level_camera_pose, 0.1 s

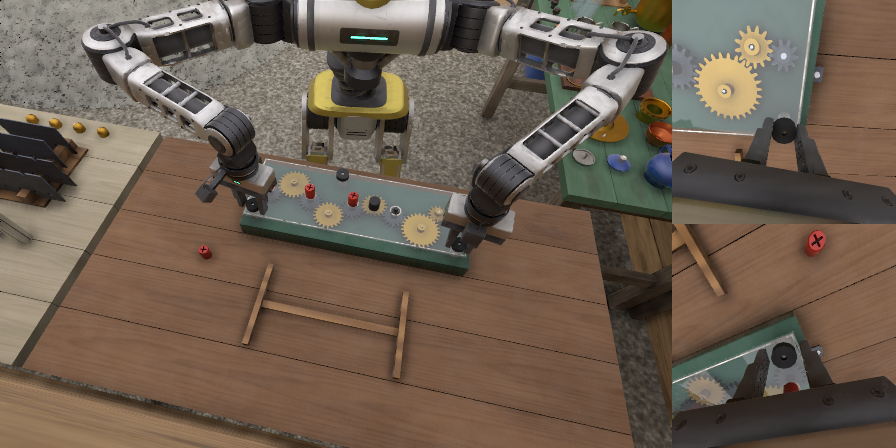R -161 635 425, 0 100 0, -93 0 38, 40. L 265 636 337, 0 100 0, 93 0 -36, 28. Base. Camera 1559, 2 86 51, 100 -2 0
R460659356500600500407500538040 L566659334500600500593500464028 B500500500

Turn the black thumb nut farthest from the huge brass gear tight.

R460659356500600500401500488040 L566659335500600500564500423000
